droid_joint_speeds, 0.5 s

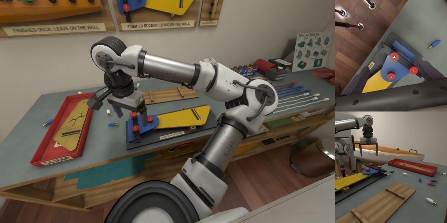R joints 65 107 -59 127 -57 102 110, 555 23 156, 0 0 -100, 64 77 0, 100. Torso joints 540. Base. Camera 248 -23 474, 68 -20 -71, -29 -96 0

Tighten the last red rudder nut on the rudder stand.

[0.11, 0.05, 0.26, 0.09, 0.24, 0.07, -1.28, 0.00, -0.001, 0.000, 0.000, 0.000]
